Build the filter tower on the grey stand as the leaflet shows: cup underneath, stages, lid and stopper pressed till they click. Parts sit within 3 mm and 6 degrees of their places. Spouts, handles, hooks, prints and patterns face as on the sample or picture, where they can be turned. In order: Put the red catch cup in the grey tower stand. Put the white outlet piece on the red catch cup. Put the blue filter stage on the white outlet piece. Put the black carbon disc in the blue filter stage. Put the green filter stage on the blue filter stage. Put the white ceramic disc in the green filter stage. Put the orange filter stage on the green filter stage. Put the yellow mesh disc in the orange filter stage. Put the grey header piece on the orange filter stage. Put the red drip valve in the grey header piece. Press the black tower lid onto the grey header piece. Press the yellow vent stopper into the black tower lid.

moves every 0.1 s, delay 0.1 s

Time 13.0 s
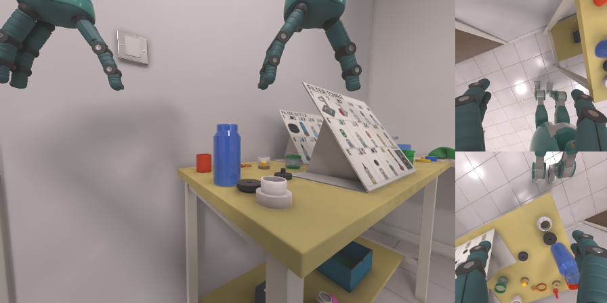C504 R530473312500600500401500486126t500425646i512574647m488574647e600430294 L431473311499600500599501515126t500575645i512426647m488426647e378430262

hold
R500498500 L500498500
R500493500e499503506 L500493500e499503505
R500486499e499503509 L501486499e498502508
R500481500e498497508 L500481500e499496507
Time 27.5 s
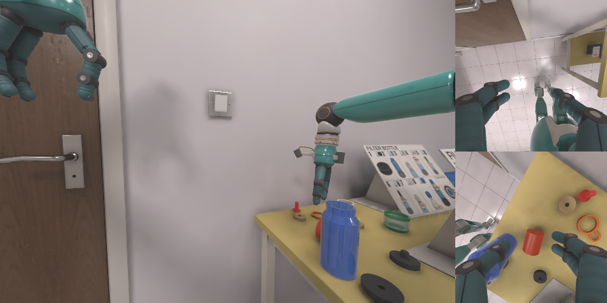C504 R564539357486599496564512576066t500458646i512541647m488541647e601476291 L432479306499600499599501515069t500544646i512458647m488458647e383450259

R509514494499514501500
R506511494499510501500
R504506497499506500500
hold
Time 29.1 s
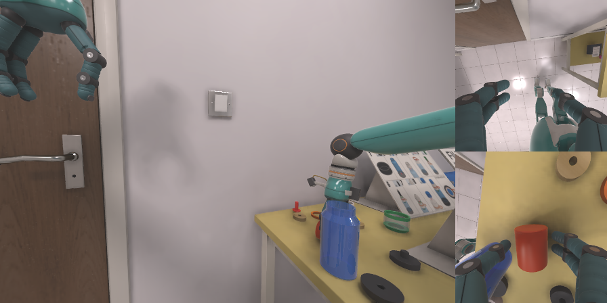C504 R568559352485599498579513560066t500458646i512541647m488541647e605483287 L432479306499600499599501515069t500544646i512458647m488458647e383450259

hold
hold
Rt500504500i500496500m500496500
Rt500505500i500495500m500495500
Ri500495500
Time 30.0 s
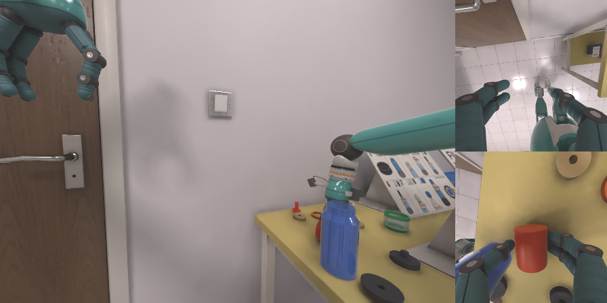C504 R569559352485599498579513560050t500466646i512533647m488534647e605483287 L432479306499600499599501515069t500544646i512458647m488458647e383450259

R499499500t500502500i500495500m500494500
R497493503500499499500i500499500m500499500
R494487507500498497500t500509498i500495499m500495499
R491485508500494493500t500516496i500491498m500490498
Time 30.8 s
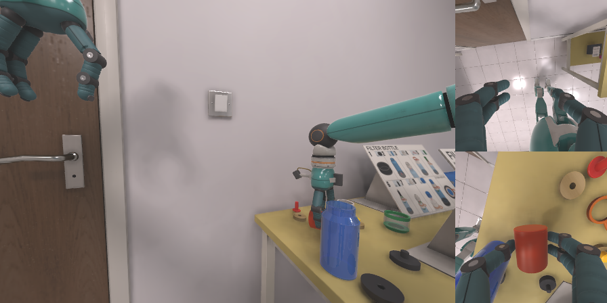C504 R564551356506600497567498574046t500469645i512532647m488531647e595479294 L432479306499600499599501515069t500544646i512458647m488458647e383450259

R491492505501488486500
R491493504501488486500
R492493504500488486500e479492509
R491494504500488486500
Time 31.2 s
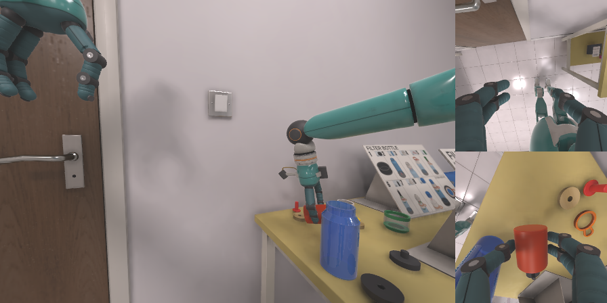C504 R560548358528596501550485585046t500469645i512532647m488531647e586476298 L432479306499600499599501515069t500544646i512458647m488458647e383450259

R492494503500488486500
R492496503500487486500
R492496503501488487500
R492497503501488487500
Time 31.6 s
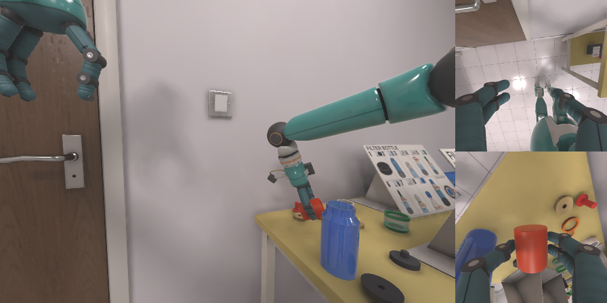C504 R557545360546588508529476593046t500469645i512532647m488531647e578475301 L432479306499600499599501515069t500544646i512458647m488458647e383450259

R492498503500488486500
R492498502500488486500
R493498502500487486500
R494499502500488486500
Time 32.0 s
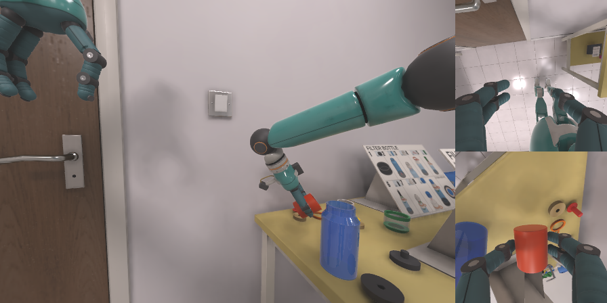C504 R554544361562576519505472596046t500469645i512532647m488531647e570475303 L432479306499600499599501515069t500544646i512458647m488458647e383450259

R493500502501488487500
R493500502501488487500
R494501501500488486500e485499501
R494502501500488486500
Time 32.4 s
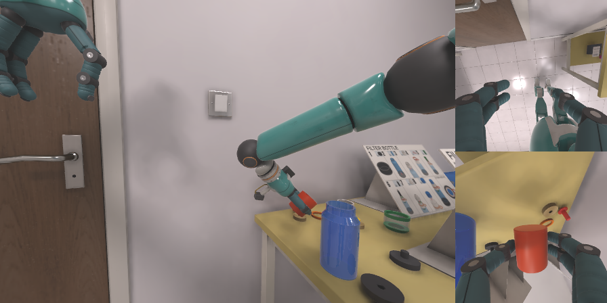C504 R552544362572562532481473594046t500469645i512532647m488531647e563476303 L432479306499600499599501515069t500544646i512458647m488458647e383450259

R494502502500488487500
R494504502500488487500
R495504501501488486500
R495505501501488486500
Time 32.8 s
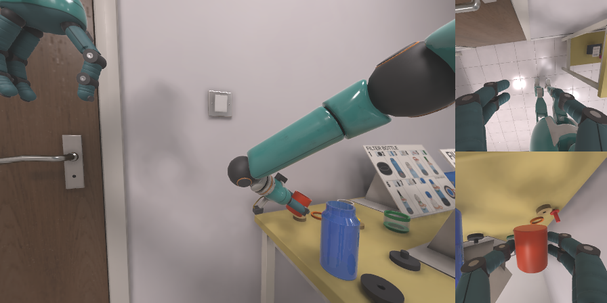C504 R549545364576546546459479589046t500469645i512532647m488531647e558478303 L432479306499600499599501515069t500544646i512458647m488458647e383450259

R496506501500488487500
R496508500500488487500
R496510500500488486500
R497513500500488486500
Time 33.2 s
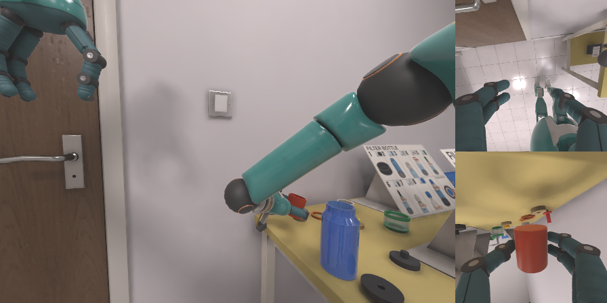C504 R547548364574530560440489579046t500469645i512532647m488531647e554482303 L432479306499600499599501515069t500544646i512458647m488458647e383450259

R498514500501488487500
R499513500501490490500
R500511500500493493500
R501506500500496496500
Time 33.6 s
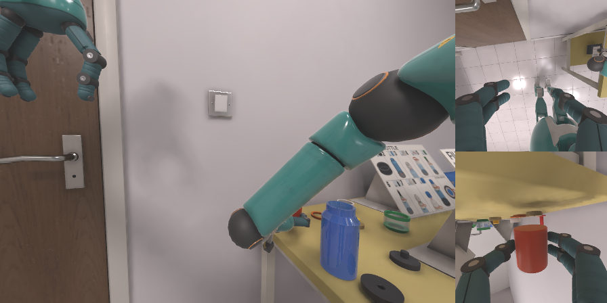C504 R547553365568518571428499569046t500469645i512532647m488531647e552487302 L432479306499600499599501515069t500544646i512458647m488458647e383450259

R500502500
hold
hold
R500506500501501499500e493506498
R500512499503501498500e489513496
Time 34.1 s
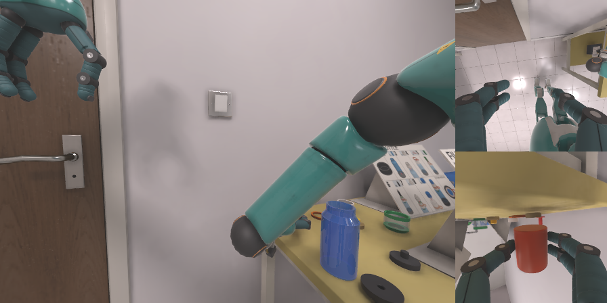C504 R547554365567517572427500568046t500469645i512532647m488531647e550488302 L432479306499600499599501515069t500544646i512458647m488458647e383450259

R499513498504500498500
R499512499503500498500
R500509500
R500506499
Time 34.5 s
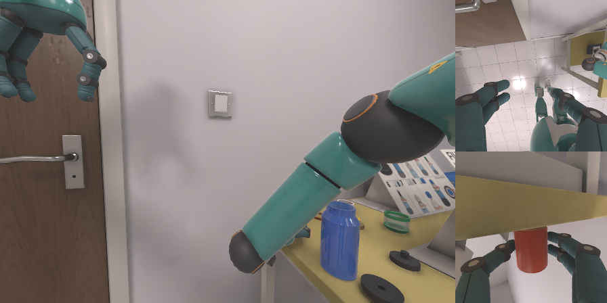C504 R546560364568512572427499569046t500469645i512532647m488531647e547495300 L432479306499600499599501515069t500544646i512458647m488458647e383450259

R500502500
R500501500
hold
hold
Rt500509498i500492498m500492498
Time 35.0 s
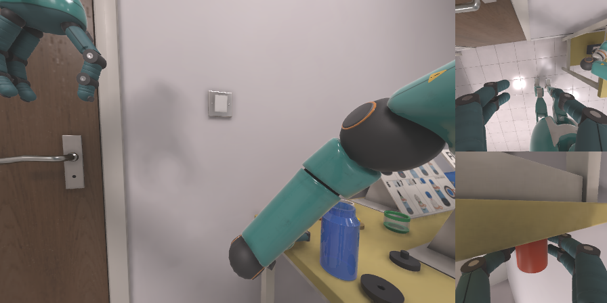C504 R546561364568512572427499569046t500469645i512532647m488531647e547496300 L432479306499600499599501515069t500544646i512458647m488458647e383450259

R500500500500499500500t500499500i500499500m500499500
Rt500499500i500502500m500502500
Rt500498500i500503500m500503500
R500498500498501503500t500497500i500504500m500504500
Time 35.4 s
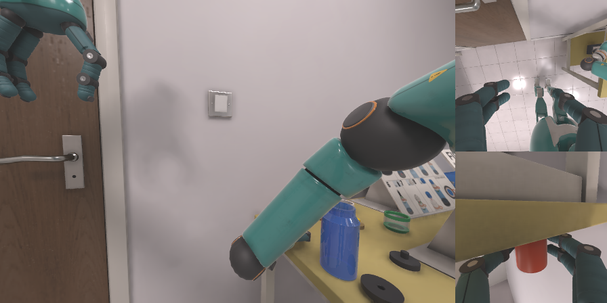C504 R546561364567512573427499568050t500466646i512534647m488533647e547495300 L432479306499600499599501515069t500544646i512458647m488458647e383450259

R500497500496503506500t500492500i500508500m500508500
R500495501494504510500t500491500i500508500m500508500
R500495501491505514500i500506500
R501493501491505515500
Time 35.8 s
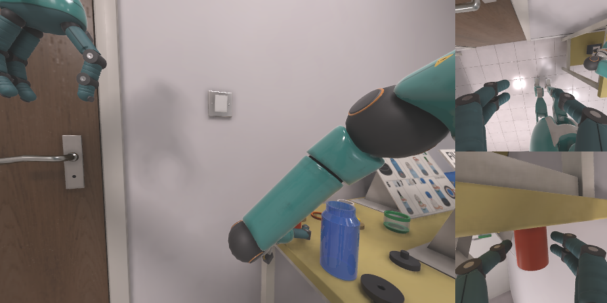C504 R547559364569528567431495572066t500458646i512541647m488541647e552489302 L432479306499600499599501515069t500544646i512458647m488458647e383450259

R500494501491505515500
R500495501491505515500
R500495502491505514500
R501495501490505514500e516484501
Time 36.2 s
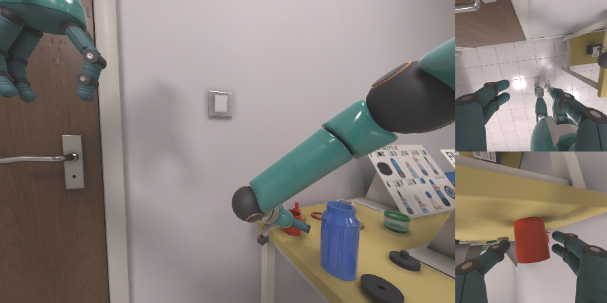C504 R546557364564552556439491578068t500457645i512542647m488542647e560482303 L432479306499600499599501515069t500544646i512458647m488458647e383450259

R501495501490505515500e517484500
R501495502491505515500
R501496501491505515500
R502496501491505515500
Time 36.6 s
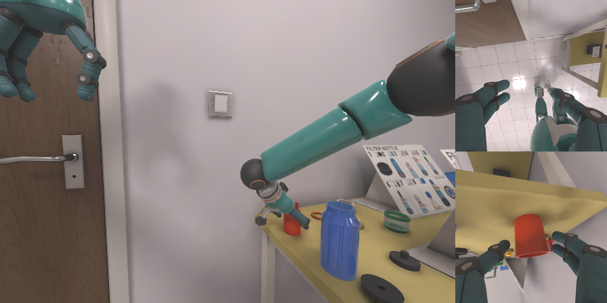C504 R547556364554573543447490584068t500457645i512542647m488542647e568476303 L432479306499600499599501515069t500544646i512458647m488458647e383450259

R502496502491505515500
R502496502491505515500
R501496501491505515500
R501497501491505514500
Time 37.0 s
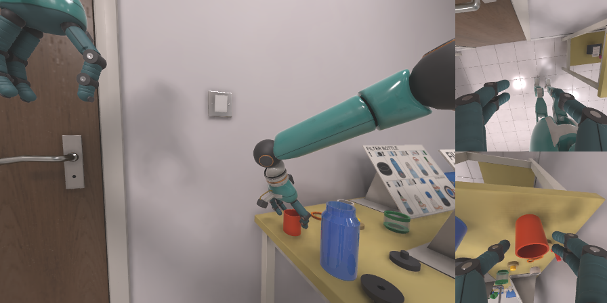C504 R547555365538588528456491589068t500457645i512542647m488542647e575475301 L432479306499600499599501515069t500544646i512458647m488458647e383450259

R502497501491505514500
R502497501491505515500
R502496502491505515500
R502496502491505515500
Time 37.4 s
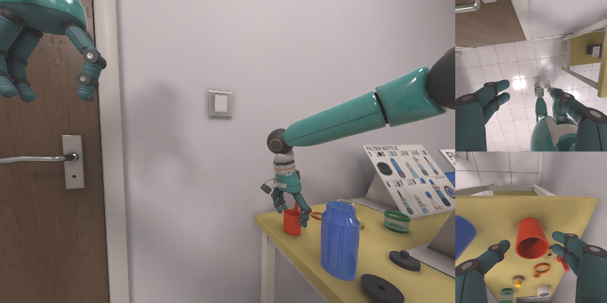C504 R547553365518598512465495594068t500457645i512542647m488542647e579476300 L432479306499600499599501515069t500544646i512458647m488458647e383450259

R502496502491504514500
R502497501493503512500
R501499500495503509500
R501499500
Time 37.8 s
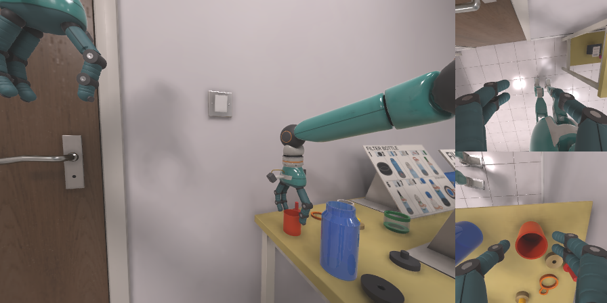C504 R547552365500600501471499596068t500457645i512542647m488542647e581478300 L432479306499600499599501515069t500544646i512458647m488458647e383450259

R500500500499500501500
Re498496501
hold
hold
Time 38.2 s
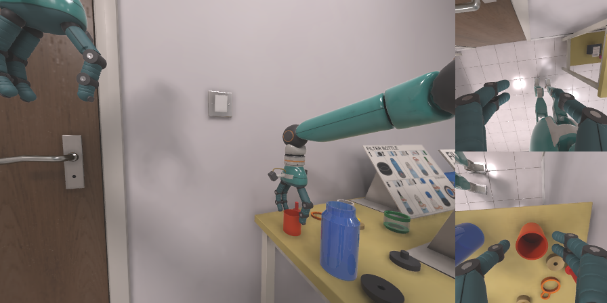C504 R547552365499600500471500596068t500457645i512542647m488542647e580478300 L432479306499600499599501515069t500544646i512458647m488458647e383450259

R501500501t500504500i500496500m500496500
R502500501t500505500i500495500m500495500
Rt500505500
Rt500505500i500495500m500495500
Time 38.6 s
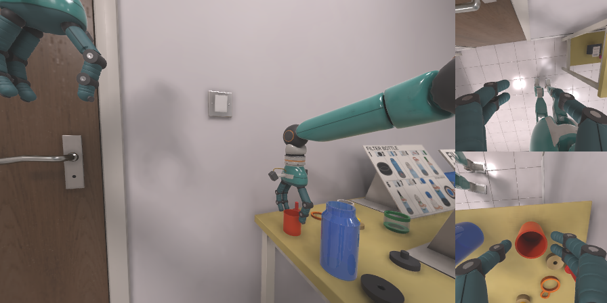C504 R548552365499600500471500596060t500461646i512538647m488538647e580478300 L432479306499600499599501515069t500544646i512458647m488458647e383450259

Rt500505500i500495500m500495500
Rt500505500i500495500m500495500
Rt500505500i500495500m500495500
Rt500505500i500495500m500495500
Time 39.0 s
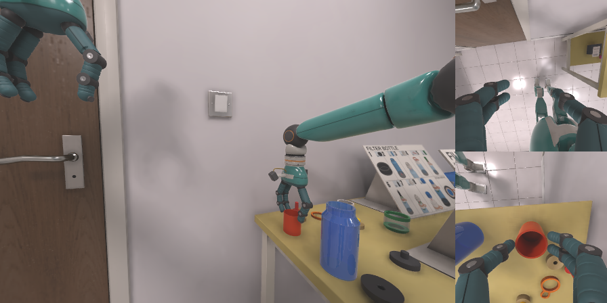C504 R548552365499600500471500596049t500466646i512533647m488533647e580478300 L432479306499600499599501515069t500544646i512458647m488458647e383450259

R500497500t500505500i500495500m500495500
R500494500t500501500i500499500m500499500
R500488500t500505499i500497499m500496499
R501485500t500510497i500493498m500493498
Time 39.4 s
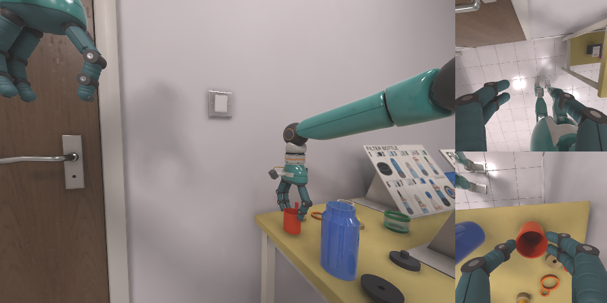C504 R548549365499600500471500596046t500468646i512531647m488531647e581476300 L432479306499600499599501515069t500544646i512458647m488458647e383450259

R500490500t500515496i500490497m500489497
R499497500i500490498m500490498
Ri500490498m500489498
hold
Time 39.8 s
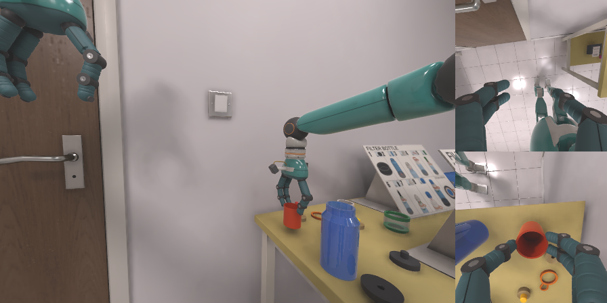C504 R548547365499600500471500596044t500469645i512530646m488530646e581475300 L432479306499600499599501515069t500544646i512458647m488458647e383450259

R500499499500501499500
R499494496500503499500
R497486492500505500500
R494476485500510500500
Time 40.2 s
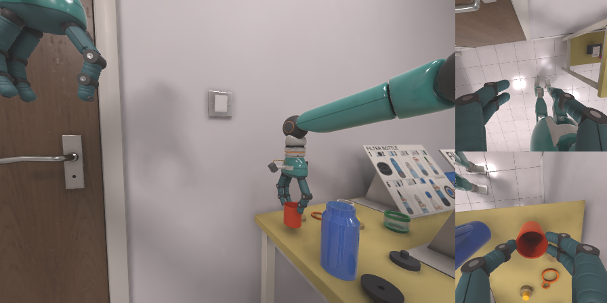C504 R547544363500600500475500597044t500469645i512530646m488530646e583473299 L432479306499600499599501515069t500544646i512458647m488458647e383450259

R491469478500514500500
R489464473499516500500
R488462471499517501500e515475492
R488462471499517500500
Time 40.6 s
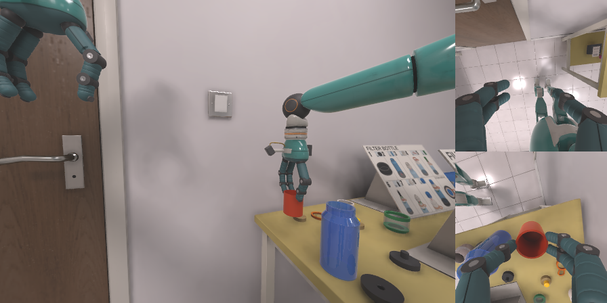C504 R542528352500600500498500600044t500469645i512530646m488530646e590463296 L432479306499600499599501515069t500544646i512458647m488458647e383450259

R488462472499517500500
R487461472500517500500
R488462471500517500500
R488462471499517500500
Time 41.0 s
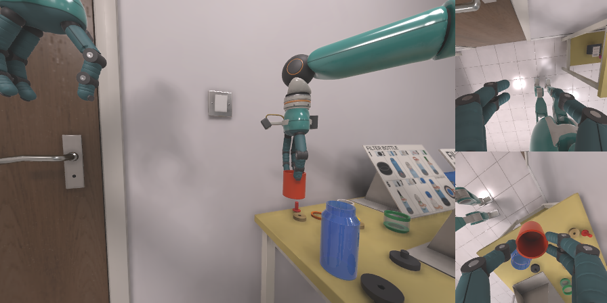C504 R537511340500600501524499597044t500469645i512530646m488530646e594454292 L432479306499600499599501515069t500544646i512458647m488458647e383450259

R488462472499517500500e502478492
R488462472499518500500e500476492
R488462471499518500500
R488463471499517500500
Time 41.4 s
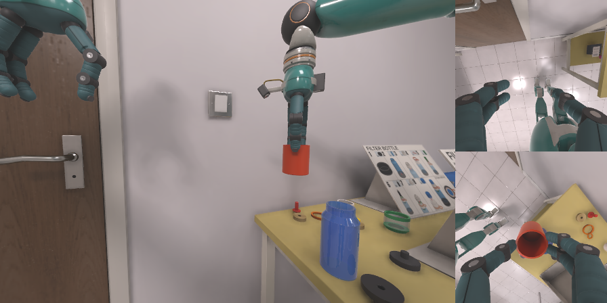C504 R532495327500600500549500587044t500469645i512530646m488530646e595444289 L432479306499600499599501515069t500544646i512458647m488458647e383450260

R487461472500517500500
R488464473500516500500
R490469475499514500500
R492478481499511500500
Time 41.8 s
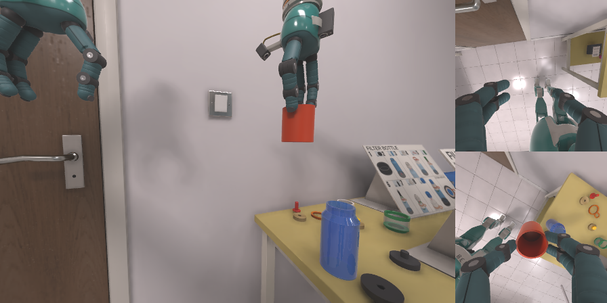C504 R526479315500600500568500573044t500469645i512530646m488530646e593436286 L432479306499600499599501515069t500544646i512458647m488458647e383450259

R495487489500507500500
R498494495500503500500
hold
R500500500499500500500
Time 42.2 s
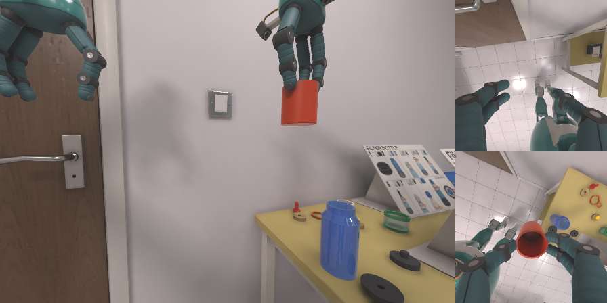C504 R525475312500600501573500568044t500469645i512530646m488530646e592434285 L432479306499600499599501515069t500544646i512458647m488458647e383450259

hold
B500499500
B502495499
B504488497
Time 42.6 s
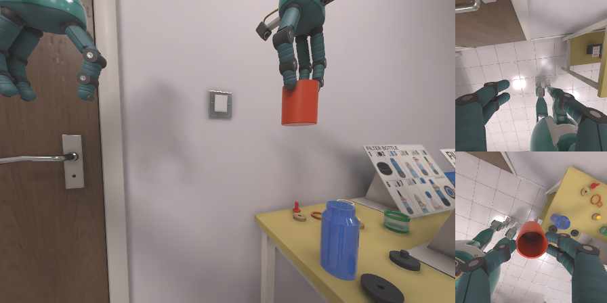C504 R525475312500600500573500568044t500469645i512530646m488530646e593434285 L432479306499600500599501515069t500544646i512458647m488458647e383450260

B506484496
B505485496
B503491498
hold
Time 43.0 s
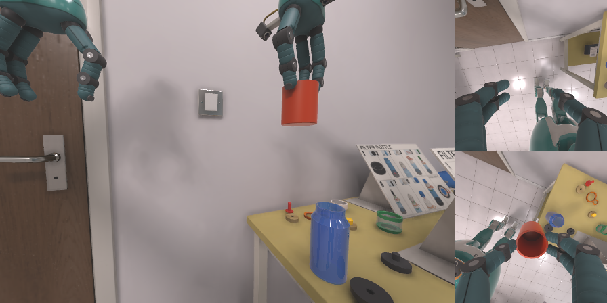C504 R525475312499600500573501568044t500469645i512530646m488530646e591434285 L432479306499600499599501515069t500544646i512458647m488458647e382450259

hold
B500500500
B501497499
R502501501 B501496499
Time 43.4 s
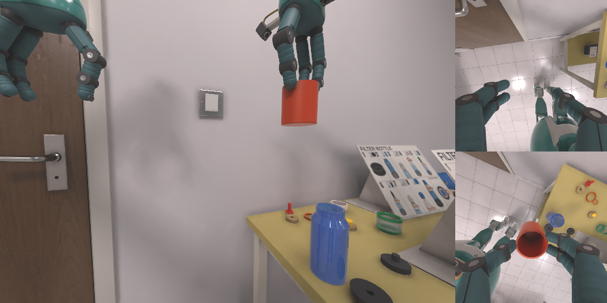C504 R525475312500600500573500568044t500469645i512530646m488530646e593434285 L432479306499600499599501515069t500544646i512458647m488458647e383450260

B502495499
B502494499
B502494498
B502494498
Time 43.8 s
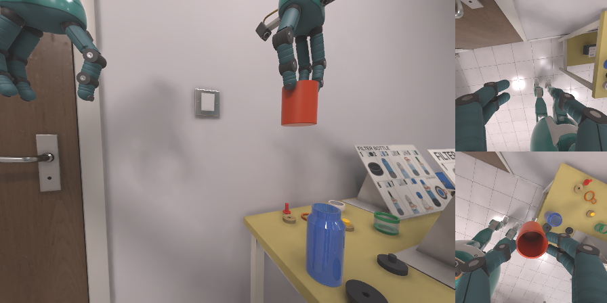C504 R525475312500600500573500568044t500469645i512530646m488530646e592434285 L432479306499600499599501515069t500544646i512458647m488458647e383450259

B502493498
B503492498
B503491498
B503491498
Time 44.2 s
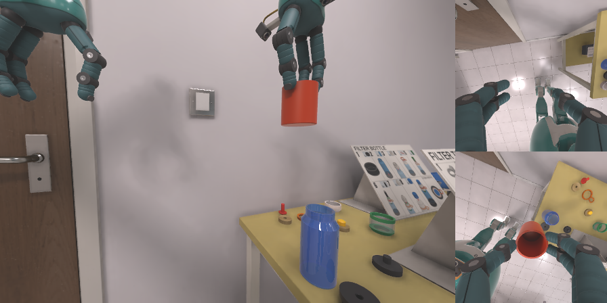C504 R525475312500600500573500568044t500469645i512530646m488530646e592434285 L432479306499600499599501515069t500544646i512458647m488458647e383450259

B503491498
B503491498
B503490498
B504490498
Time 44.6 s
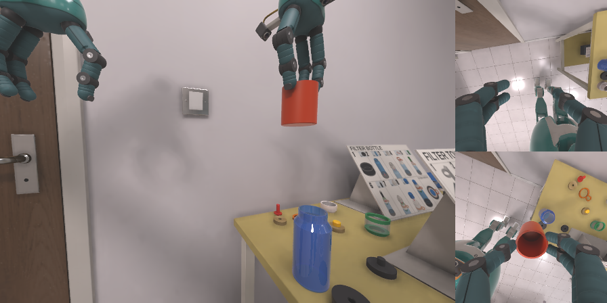C504 R525475312500600500573500568044t500469645i512530646m488530646e592434285 L432479306499600499599501515069t500544646i512458647m488458647e383450259

B504490497
B503490497
B503490498
B503491498
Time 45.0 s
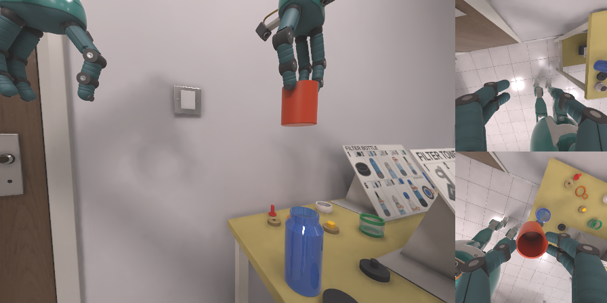C504 R525475312500600500573500568044t500469645i512530646m488530646e592434285 L432479306499600499599501515069t500544646i512458647m488458647e383450259

B503491498
B503491498
B504491498
B503491498
